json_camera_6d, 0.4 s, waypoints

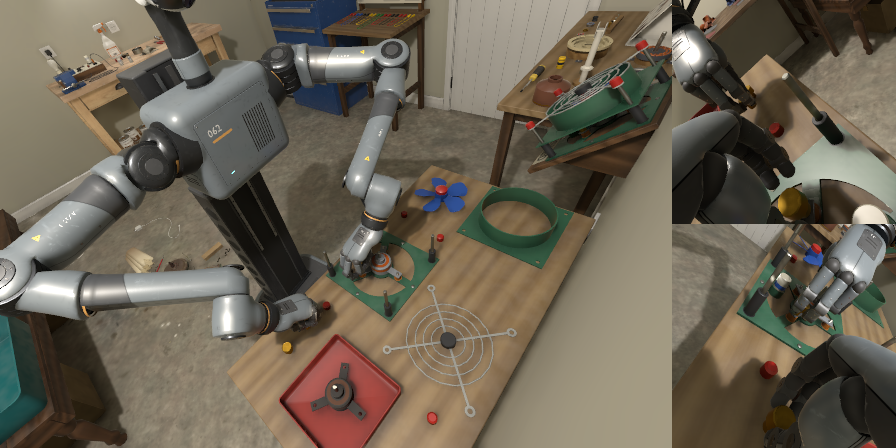R -78 239 748, 20 67 71, 79 -54 29, 16, tips 17 33 123, 25 65 124, 6 64 124, -13 42 57. L 63 110 825, 20 67 71, 73 -59 34, 38, tips 17 -19 123, 26 -74 124, 6 -74 124, -13 -40 66. Base. Camera 731, -20 -66 -72
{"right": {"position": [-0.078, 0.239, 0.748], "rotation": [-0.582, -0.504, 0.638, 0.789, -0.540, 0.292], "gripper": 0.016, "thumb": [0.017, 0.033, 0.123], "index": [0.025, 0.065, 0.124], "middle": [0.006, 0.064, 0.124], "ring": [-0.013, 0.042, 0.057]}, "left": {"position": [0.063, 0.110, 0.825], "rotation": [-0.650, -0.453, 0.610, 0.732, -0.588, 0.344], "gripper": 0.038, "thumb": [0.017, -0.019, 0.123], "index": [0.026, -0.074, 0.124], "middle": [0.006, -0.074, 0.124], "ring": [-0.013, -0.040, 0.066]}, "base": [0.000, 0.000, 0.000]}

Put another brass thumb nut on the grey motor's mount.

{"right": {"position": [-0.078, 0.239, 0.747], "rotation": [-0.582, -0.504, 0.638, 0.789, -0.540, 0.292], "gripper": 0.001, "thumb": [0.020, 0.060, 0.111], "index": [0.024, 0.050, 0.119], "middle": [0.006, 0.049, 0.118], "ring": [-0.013, 0.041, 0.057]}, "left": {"position": [0.065, 0.109, 0.831], "rotation": [-0.597, -0.493, 0.633, 0.776, -0.555, 0.300], "gripper": 0.013, "thumb": [0.017, -0.032, 0.123], "index": [0.025, -0.061, 0.125], "middle": [0.006, -0.062, 0.124], "ring": [-0.013, -0.040, 0.066]}, "base": [0.000, 0.000, 0.001]}
